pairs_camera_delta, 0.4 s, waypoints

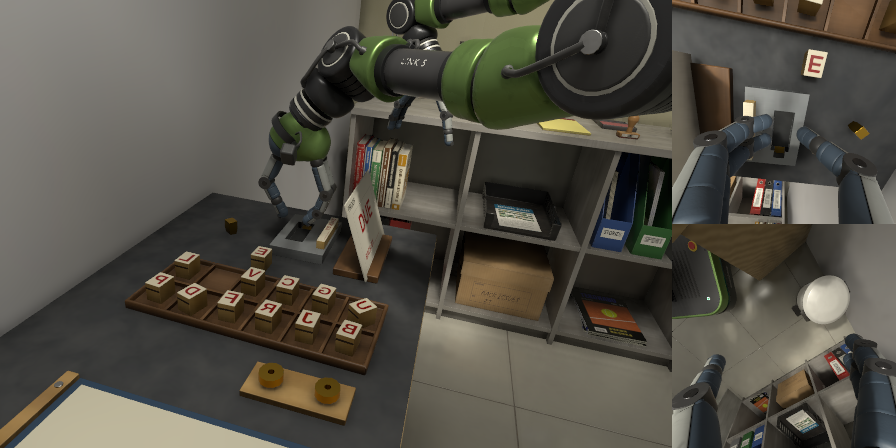R 185 -205 999, -8 90 44, -69 -36 63, 126, tips 0 -75 146, 12 74 147, -12 74 147. L -61 -21 712, -8 90 44, -97 -16 16, 27, tips 0 23 146, 12 -21 147, -12 -21 147. Base. Camera 363, 8 -90 -44

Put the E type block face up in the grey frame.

R: position x=+0 y=+0 z=+0 rotation rx=+0.1 ry=+0.0 rz=+0.0 | L: position x=-21 y=+8 z=-30 rotation rx=+2.4 ry=-28.7 rz=-14.0 grip=+8 thumb thumb_x=+0 thumb_y=+4 thumb_z=+0 index index_x=+0 index_y=-4 index_z=+0 middle middle_x=+0 middle_y=-4 middle_z=+0 | base forward=+0 left=+0 turn_left=+0.0
